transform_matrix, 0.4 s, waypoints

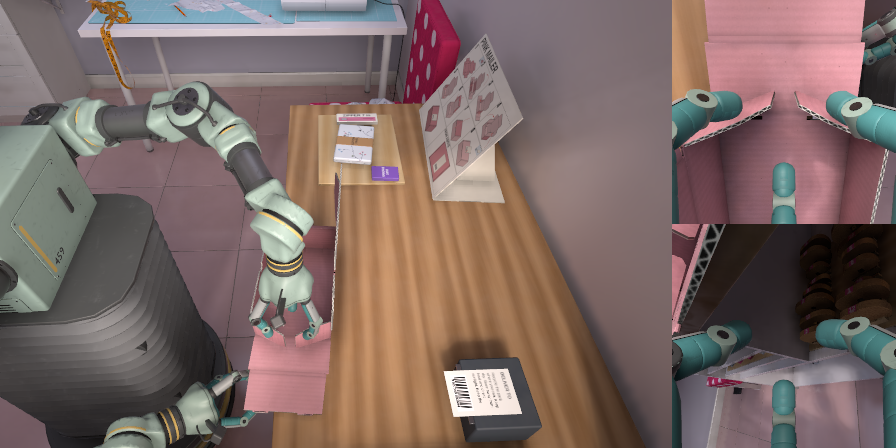R 437 -209 727, 79 53 -31, -26 -17 -95, 50, tips 0 -33 146, 29 16 146, -29 16 146. L 524 -158 875, -2 -18 -98, -91 -40 9, 64, tips 0 40 146, 34 -20 146, -35 -20 146. Base. Camera 581 -545 1586, 5 66 -75, 100 -6 1
right matrix: 0.557 -0.261 0.788 0.437 -0.830 -0.174 0.529 -0.209 -0.001 -0.950 -0.314 0.727; gripper: 0.050; thumb: 0.000 -0.033 0.146; index: 0.029 0.016 0.146; middle: -0.029 0.016 0.146
left matrix: 0.405 -0.914 -0.021 0.524 -0.902 -0.395 -0.175 -0.158 0.152 0.090 -0.984 0.875; gripper: 0.064; thumb: 0.000 0.040 0.146; index: 0.034 -0.020 0.146; middle: -0.035 -0.020 0.146
base: 0.000 0.000 0.000

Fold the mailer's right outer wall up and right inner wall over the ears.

right matrix: 0.565 -0.260 0.783 0.449 -0.825 -0.175 0.537 -0.209 -0.003 -0.950 -0.314 0.727; thumb: 0.000 -0.034 0.147; index: 0.029 0.017 0.146
left matrix: 0.405 -0.914 -0.023 0.524 -0.902 -0.395 -0.175 -0.155 0.150 0.092 -0.984 0.816
